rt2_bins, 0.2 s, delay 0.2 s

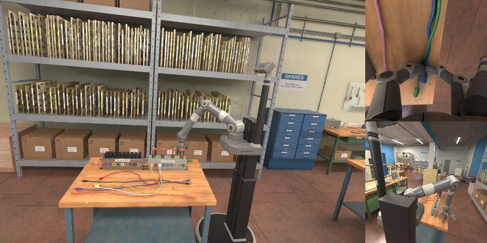R 450 -356 9, -5 -4 -100, -6 -100 4, 0, tips 0 -14 158, 30 124 157, 0 8 161, -30 124 157. Base. Camera 830 1587 925, -18 -95 -24, -98 16 8

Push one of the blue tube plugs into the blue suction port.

0 128 128 137 128 128 128 255 128 133 124 128 125 130 128 120 121 128 124 131 128 128 128
